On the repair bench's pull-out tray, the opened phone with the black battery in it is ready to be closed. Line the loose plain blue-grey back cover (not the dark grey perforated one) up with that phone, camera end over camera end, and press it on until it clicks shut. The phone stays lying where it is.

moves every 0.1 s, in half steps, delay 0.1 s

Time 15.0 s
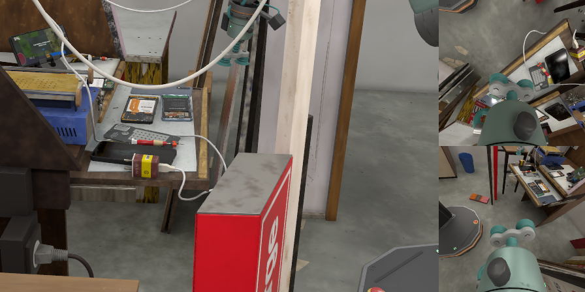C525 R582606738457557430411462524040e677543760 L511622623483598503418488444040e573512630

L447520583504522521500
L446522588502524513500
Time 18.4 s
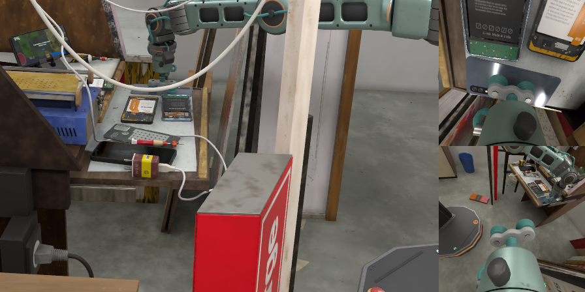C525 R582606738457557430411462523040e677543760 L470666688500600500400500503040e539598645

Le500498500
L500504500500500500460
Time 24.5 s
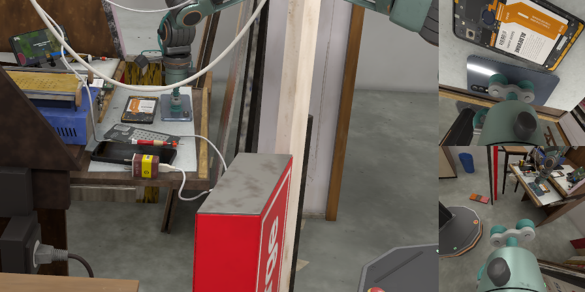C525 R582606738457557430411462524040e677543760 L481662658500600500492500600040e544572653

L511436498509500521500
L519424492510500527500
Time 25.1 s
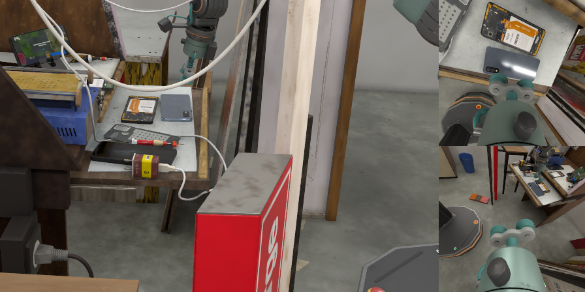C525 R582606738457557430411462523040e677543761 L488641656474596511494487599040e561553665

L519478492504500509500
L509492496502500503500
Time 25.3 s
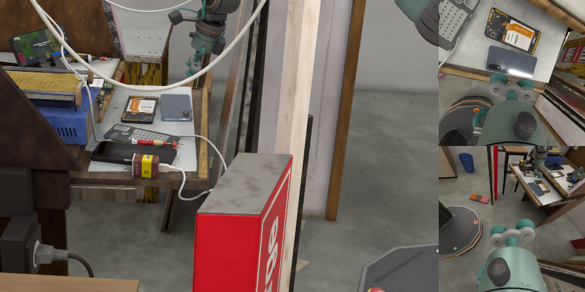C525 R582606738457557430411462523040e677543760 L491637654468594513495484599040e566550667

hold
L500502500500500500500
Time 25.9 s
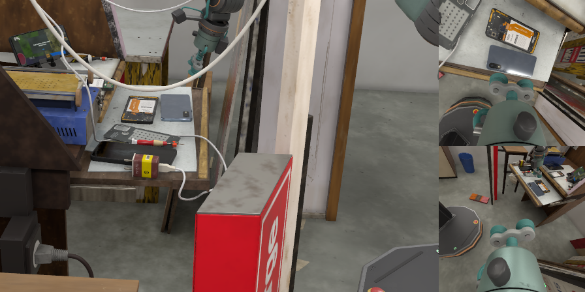C525 R582606738457557430411462524040e677543760 L491637654467594514495484599040e568549668

hold
hold
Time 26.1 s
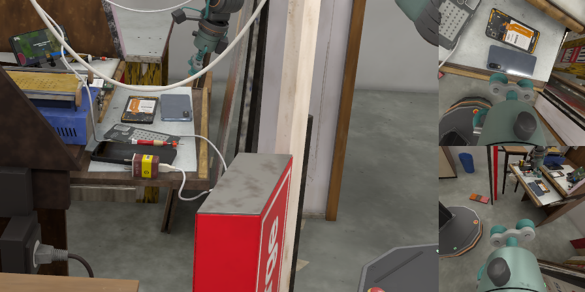C525 R582606738457557430411462524040e677543760 L491637654467594514495484599040e568549668

hold
hold
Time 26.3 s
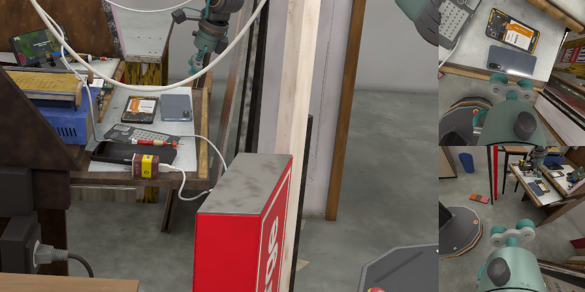C525 R582606738457557430411462524040e677543760 L491637654467594514495484599040e568549668

done
